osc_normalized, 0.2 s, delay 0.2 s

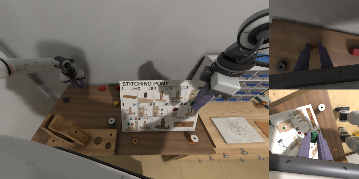R 409 -162 251, 0 0 -100, -97 24 0, 18. L 528 551 45, 21 15 -97, 58 -82 0, 24. Base. Head 15 47. Camera 147 21 560, 66 18 -73, 26 -97 0

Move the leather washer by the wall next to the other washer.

[0.000, 0.000, 0.000, 0.000, 0.000, 0.000, 1.00, -0.180, -0.273, 0.127, -0.011, 0.011, 0.158, 1.00, 0.000, 0.000, 0.000, 0.000, 0.000]
